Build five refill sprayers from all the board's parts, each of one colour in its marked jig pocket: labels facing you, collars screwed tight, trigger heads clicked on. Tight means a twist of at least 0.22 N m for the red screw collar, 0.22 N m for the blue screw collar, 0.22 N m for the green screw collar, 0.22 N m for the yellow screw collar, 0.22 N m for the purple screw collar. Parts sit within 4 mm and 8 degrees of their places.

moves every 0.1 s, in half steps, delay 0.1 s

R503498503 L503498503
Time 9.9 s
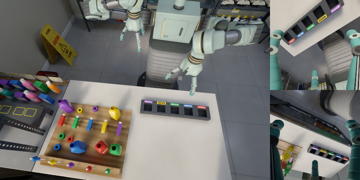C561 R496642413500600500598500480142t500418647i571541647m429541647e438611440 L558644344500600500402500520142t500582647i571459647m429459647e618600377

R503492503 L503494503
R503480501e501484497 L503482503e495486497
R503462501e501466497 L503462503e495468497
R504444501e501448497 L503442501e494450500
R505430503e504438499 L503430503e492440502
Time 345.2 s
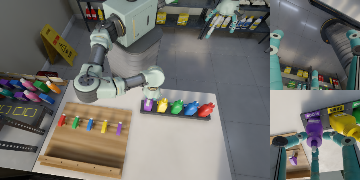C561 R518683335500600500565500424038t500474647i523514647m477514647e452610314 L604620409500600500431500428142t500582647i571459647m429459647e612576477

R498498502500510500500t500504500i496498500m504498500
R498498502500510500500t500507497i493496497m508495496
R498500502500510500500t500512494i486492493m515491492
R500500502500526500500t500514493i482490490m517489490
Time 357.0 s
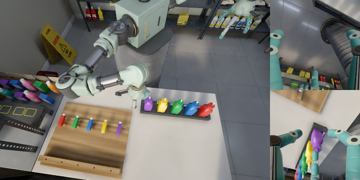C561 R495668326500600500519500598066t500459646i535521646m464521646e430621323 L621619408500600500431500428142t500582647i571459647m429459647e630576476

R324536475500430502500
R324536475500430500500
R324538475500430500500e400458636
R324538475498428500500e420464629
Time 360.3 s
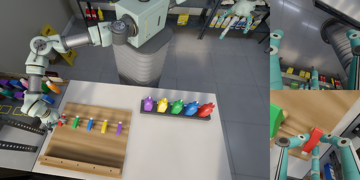C561 R379705308500600499401500514022t500478646i514511644m485511644e389616371 L621620408500600500431500428142t500582647i571459647m429459647e630576476

Rt500517493i486488491m513489492
hold
hold
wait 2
R498464504
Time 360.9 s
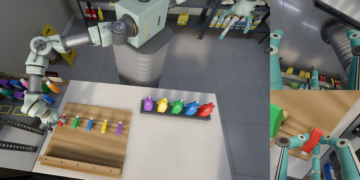C561 R379705308500600499401500514019t500478646i511511643m488511643e389616371 L621620408500600500431500428142t500582647i571459647m429459647e630576476

R506430504
R540402509
R584396515500500500500e498438530
R628410520500500498500e500446526
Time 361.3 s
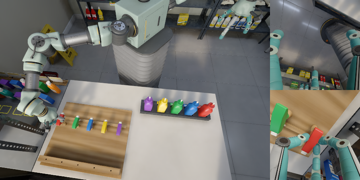C561 R380698308500600499401500514018t500478646i509511643m490510642e389611373 L621619407500600500431500428142t500582647i571459647m429459647e630576476

R654426524e502460516
R666440525e506470500
R670444525500500498500i491488492m508490494e508478488
R670446525e510486476
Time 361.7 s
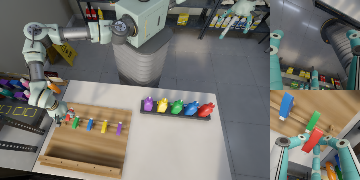C561 R403685311500600499401500514018t500478646i509511643m490510642e389603377 L621620408500600500431500428142t500582647i571459647m429459647e630576476

R672446525500500496500
R672448527
R670446527
R670446527500498496500t500518492i491487493e535522413
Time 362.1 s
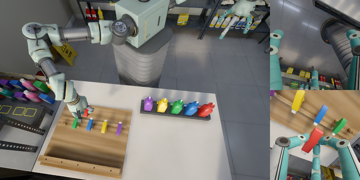C561 R431676315501600499401501514018t500478646i509511643m490510642e391601372 L621620408500600500431500428142t500582647i571459647m429459647e630576476

R670448525
R672450525
R672452525
R674456523
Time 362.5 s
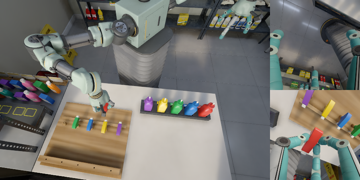C561 R459668318502600499401503513018t500478646i509511643m490510642e398605357 L621620408500600500431500428142t500582647i571459647m429459647e630576476

R674458521500500496500
R676462521t500518491i492486492m507489494e668612347
R676466519e694600363
R678468519500500498500e702560385
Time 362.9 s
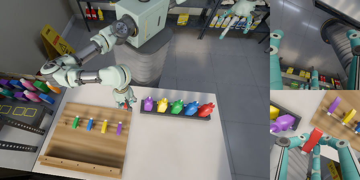C561 R487662321503600499401504513018t500478646i509511643m490510642e417619332 L621620407500600500431500428142t500582647i571459647m429459647e630576476

R680472517e697512411
R680474517500498498500e691478435
R680478513e681472453
R678484513e677470469
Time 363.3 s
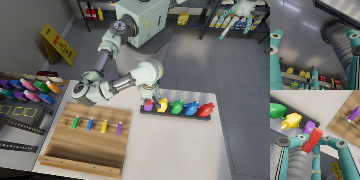C561 R516657323504600499401504513017t500478646i509511643m490510642e449625315 L621619407500600500431500428142t500582647i571459647m429459647e630576476

R678486511498500498500i493485493
R678484509498500496500
R678484509
R678486509
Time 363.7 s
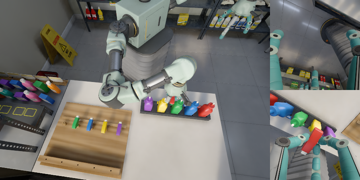C561 R549655324505600499401505513017t500478646i509510643m490510642e485619312 L621619408500600500431500428142t500582647i571459647m429459647e630576476

R678486509498498496500m506488495
R678486509
R676490509
R662512507
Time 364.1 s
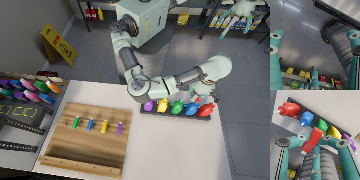C561 R575653325506600499401506512017t500478646i509510643m490510643e505616317 L621620408500600500431500428142t500582647i571459647m429459647e630576476

R638538506498500496500
R594562503
R552568501
R518550498
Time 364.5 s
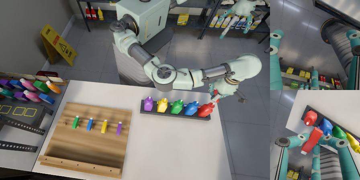C561 R600657326506600499401506512017t500478646i509510643m490510643e527615328 L622620408500600500431500428142t500582647i571459647m429459647e630576476

R500528498
Ri494485493m505488495
hold
hold
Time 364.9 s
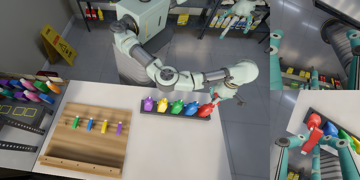C561 R602664326507600498401507512017t500477646i509510643m490510643e528619329 L621619408500600500431500428142t500582647i571459647m429459647e630576476

hold
hold
hold
R494496498
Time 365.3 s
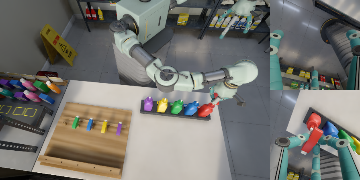C561 R602664326507600498401508512017t500477646i509510643m490510643e528619329 L622620408500600500431500428142t500582647i571459647m429459647e630576476

hold
hold
hold
hold
R504498500502498500500t500519491m504488496
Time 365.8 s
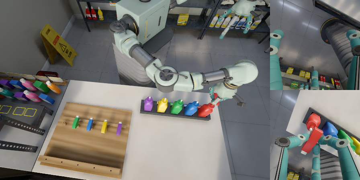C561 R602664326508600498401508512017t500477646i509510643m490510643e528619329 L621620408500600500431500428142t500582647i571459647m429459647e630576476

R512500500
R516502500504496500500
R514506500i495484494m504488495
R506508500
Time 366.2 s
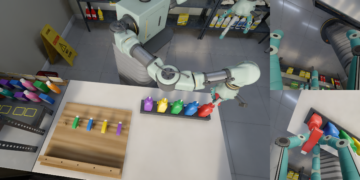C561 R604664325507600500401507511017t500477646i509510643m490510643e530619330 L621620408500600500431500428142t500582647i571459647m429459647e630576476

R500512500
R496512500
R496510500
hold
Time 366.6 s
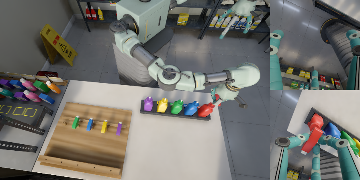C561 R605667325507600500401507510017t500477646i509510643m490510643e531620331 L621620408500600500431500428142t500582647i571459647m429459647e630576476

hold
hold
hold
R496506502m503488495
R496514502
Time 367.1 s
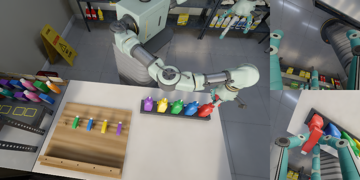C561 R605667325507600500401507510017t500477646i509510643m490510643e531621331 L621620408500600500431500428142t500582647i571459647m429459647e630576476

R496522502
R496524502
R498522502
Ri496484494m502488497
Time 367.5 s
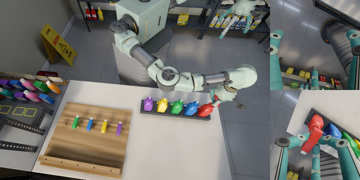C561 R605669325508600500401508510017t500477646i509509643m490509642e531622331 L621619408500600500431500428142t500582647i571459647m429459647e630576476

R498508500
R498498500
hold
hold
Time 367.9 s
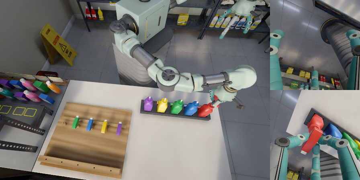C561 R605670325508600500401508510017t500477646i509509643m490509643e531622331 L621620408500600500431500428142t500582647i571459647m429459647e630576476

R496498502
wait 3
Rt500511496i497494497m502495498
Rt500500501i499500500m501500500
R496496502t500498500i501501500m499501500
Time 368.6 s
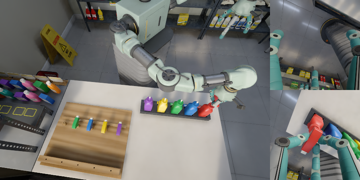C561 R605670325507600500401507510018t500477646i509509643m490509643e531622331 L621620408500600500431500428142t500582647i571459647m429459647e630576476

Rt500497499i503501500m497501500
Rt500497499i504501500m496501500
R498492500t500493499i512505501m489504501
R496464500t500485500i520509502m481509502
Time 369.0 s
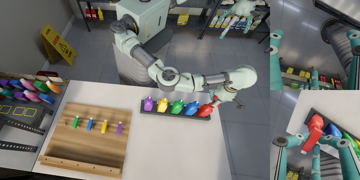C561 R605670325507600500401507510023t500473646i512511643m488511643e531622331 L621620408500600500431500428142t500582647i571459647m429459647e630576476

R488436500i520509503m481509503
R450428497t500492501i515506502m485506502
R406444491m492503501e425484449
R364478484500500502500e387514430
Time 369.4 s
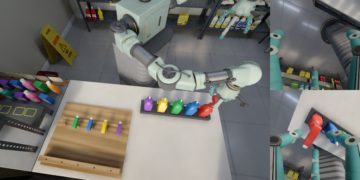C561 R604662325508600500401507510061t500459646i532520646m469519646e530617330 L622620408500600500431500428142t500582647i571459647m429459647e630576476

R340508478e365532426
R330526477i501500500
R326534477502502504500m499500500
R326536481
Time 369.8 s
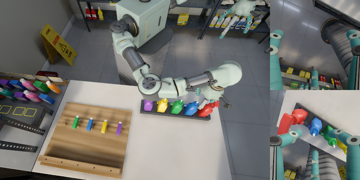C561 R581661322507600500401507510065t500459647i535521647m466520646e508620318 L621619408500600500431500428142t500582647i571459647m429459647e630576476

R328538481
R328538481
R328536481500500504500
R328536481
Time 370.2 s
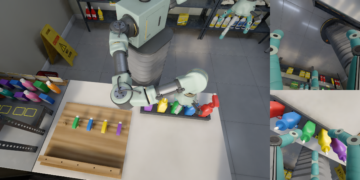C561 R553667318506600500401506511065t500459647i535520647m465520646e481626312 L621620408500600500431500428142t500582647i571459647m429459647e630576476

R330536481500502504500
R330534481
R330534481
R330534481502502504500
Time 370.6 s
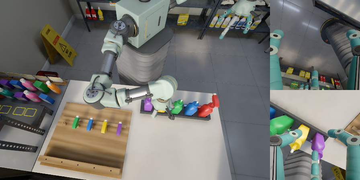C561 R525674315505600500401505512065t500459647i535520647m465520646e453628315 L621619408500600500431500428142t500582647i571459647m429459647e630576476

R330534481
R332534481
R332534481
R332534481500500502500
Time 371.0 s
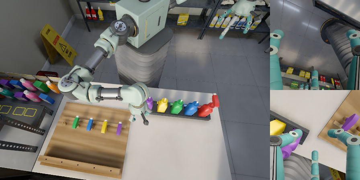C561 R498680311503600501401503512065t500459647i535520647m465520646e427624326 L621619408500600500431500428142t500582647i571459647m429459647e630576476

R332534481
R332534481500502504500
R332532481
R332532481
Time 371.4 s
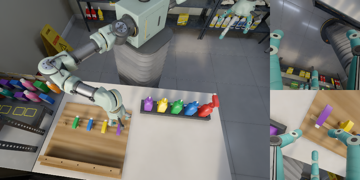C561 R470686308503600501401502512065t500459647i535520647m465520646e408615341 L621619408500600500431500428142t500582647i571459647m429459647e630576476

R332532481e451464573
R338532481498502502500e463476559
R350530484e473486546
R376524488e484490530
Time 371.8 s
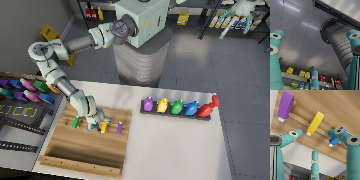C561 R443692304502600501401501513065t500459647i535520647m465520646e399608354 L621620408500600500431500428142t500582647i571459647m429459647e630576476

R404518490500500502500e488496522
R442508495
R472502498
hold
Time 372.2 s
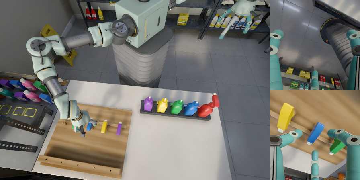C561 R425696302501600501401501514065t500459647i535520647m465520646e396607359 L621619408500600500431500428142t500582647i571459647m429459647e630576476

hold
hold
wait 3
R502496506
R504496506
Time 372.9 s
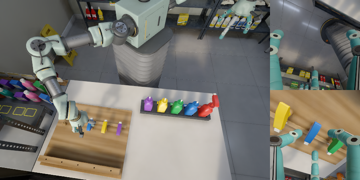C561 R424696302500600501401500514065t500459647i535520647m465520646e396607359 L621619408500600500431500428142t500582647i571459647m429459647e630576476

hold
hold
hold
R498514502498500500500t500505499i496498500m503498500
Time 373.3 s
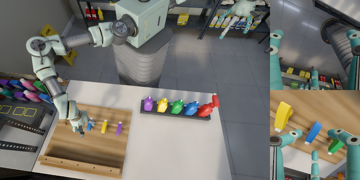C561 R425696302500600501401500514065t500459647i535520647m465520646e396607359 L621619408500600500431500428142t500582647i571459647m429459647e630576476

R496532500498500502500t500513499i490494500m510494500
R496544500t500513500i490494500
R498544500t500512500i490494500m510495500
R500534500t500511500i490494500m510495500
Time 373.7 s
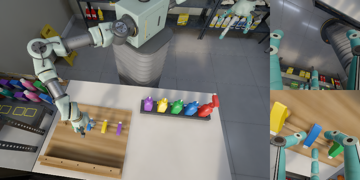C561 R424701302500600500401500514045t500471647i527515647m473515646e396608358 L621619408500600500431500428142t500582647i571459647m429459647e630576476

R500524502t500505500i490494500m510495500
R500514504t500505500i495497500m505497500
Rt500504499i497498499m501498499
Rt500511496i492494495m507494496
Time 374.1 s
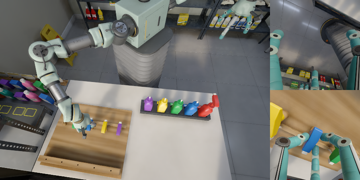C561 R424705301500600500401500514028t500477647i518512647m482512646e397610356 L621620408500600500431500428142t500582647i571459647m429459647e630576476

Rt500517492i484489490m515489491
R498500502t500519491i482487489m517487490
R498500502t500520490i484487490
Rt500519491i488487492m511487492
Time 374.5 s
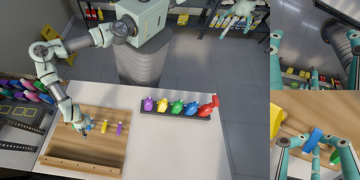C561 R424706301500600500401500514021t500478646i512511644m487511644e397610356 L621620408500600500431500428142t500582647i571459647m429459647e630576476

Ri490486493m510487493
hold
hold
Ri491485492m509486493
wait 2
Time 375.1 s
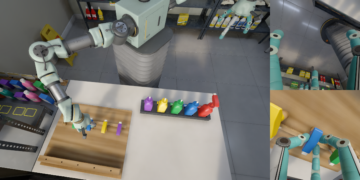C561 R424706301500600500401500514020t500478646i512510644m487511644e397610356 L621619408500600500431500428142t500582647i571459647m429459647e630576476

R500466504i492485492m508485493
R506432504
R536400511498500500500i493485493m507486494e492474522
R574392517e498478510
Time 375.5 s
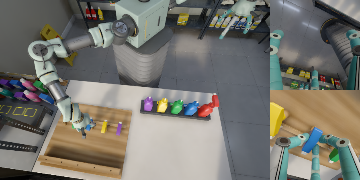C561 R424702301500600500401500514020t500477647i512509644m487510644e397608357 L621620407500600500431500428142t500582647i571459647m429459647e630576476

R616402524e510490486
R642416528500500498500t500521490i494484494m506486494e521504464
R656430530
R660434530500498496500
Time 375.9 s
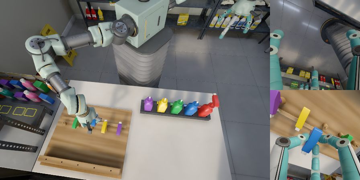C561 R439686304500600499401500514020t500477647i512509644m487510644e397605357 L621619408500600500431500428142t500582647i571459647m429459647e630576476

R660436530i495484494m505485494
R660438533
R660440532
R662442533500500496500i496484494m504485495
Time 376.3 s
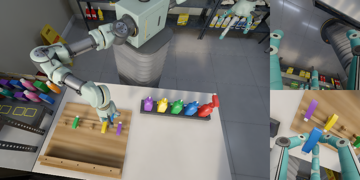C561 R469675309501600499401502513021t500477647i513509645m487509644e408613341 L621620407500600500431500428142t500582647i571459647m429459647e630576476

R664444533
R666446533500500496500
R666450533e666560399
R667454535500498498500
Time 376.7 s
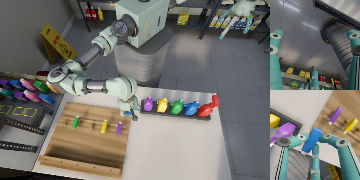C561 R496666314503600499401503513021t500477647i513509645m487509644e430625324 L621619408500600500431500428142t500582647i571459647m429459647e630576476

R667458535500498498500e677504429
R667460537e679482445
R667464535500500496500e675472461
R667466535e672466475 Le498502496
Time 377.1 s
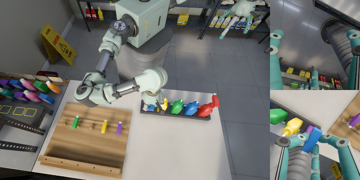C561 R520661318504600499401504512021t500477647i513509645m487509644e451626315 L621620407500600500431500428142t500582647i571459647m429459647e630576476

R668472533e670468487
R670472533498500496500
R670474533t500522489
R666480533498498496500
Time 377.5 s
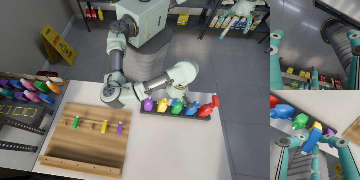C561 R547656323505600500401505512021t500477647i513509645m487509644e479620312 L621620408500600500431500428142t500582647i571459647m429459647e630576476

R654504530
R632528526
R590554519
R550562511
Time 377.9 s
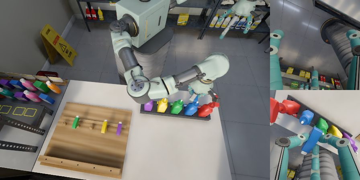C561 R574656327506600499401506511021t500477647i513509645m487509644e504618316 L621620408500600500431500428142t500582647i571459647m429459647e630576476

R518548504
R502526502500500496500
hold
hold
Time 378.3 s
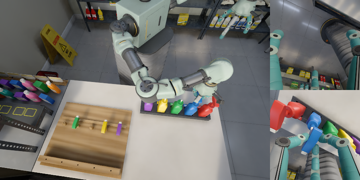C561 R580664329507600499401507511021t500477647i513509645m487509644e509623318 L621620408500600500431500428142t500582647i571459647m429459647e630576476

hold
hold
hold
hold
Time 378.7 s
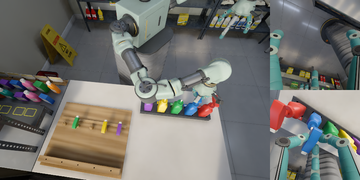C561 R580664329508600499401508511021t500477647i513509645m487509644e509624318 L621619408500600500431500428142t500582647i571459647m429459647e630576476

R496496498
R494496498
hold
hold
